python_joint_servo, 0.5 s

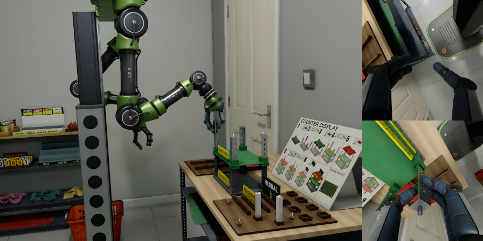R joints -7 -11 131 -21 -85 -141, 432 -205 231, 7 10 -99, -83 56 0, 0, tips 0 -5 145, 12 6 146, -12 6 146. L joints -2 -52 132 0 -98 -40, 133 159 103, 21 -43 -88, -74 52 -43, 40, tips 0 29 146, 12 -28 146, -12 -28 147. Torso joints 747. Base. Camera 18 -1551 474, 19 97 -14, 98 -19 -3
right.servo_j([-0.120, -0.191, 2.288, -0.364, -1.483, -2.465])
right.gripper.move(0.000)
right.move_thumb(0.000, -0.005, 0.145)
right.move_index(0.012, 0.006, 0.146)
right.move_middle(-0.012, 0.006, 0.146)
left.servo_j([-0.041, -0.906, 2.297, 0.007, -1.711, -0.700])
left.gripper.move(0.040)
left.move_thumb(0.000, 0.029, 0.146)
left.move_index(0.012, -0.028, 0.146)
left.move_middle(-0.012, -0.028, 0.147)
torso.move(0.747)
base.move(0.000, 0.000, 0.000)

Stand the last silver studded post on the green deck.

right.servo_j([-0.114, -0.184, 2.272, -0.370, -1.492, -2.440])
right.move_thumb(0.000, 0.006, 0.140)
right.move_index(0.012, -0.001, 0.143)
right.move_middle(-0.012, -0.004, 0.142)
left.servo_j([-0.040, -0.905, 2.297, 0.007, -1.712, -0.701])
left.move_thumb(0.000, 0.030, 0.146)
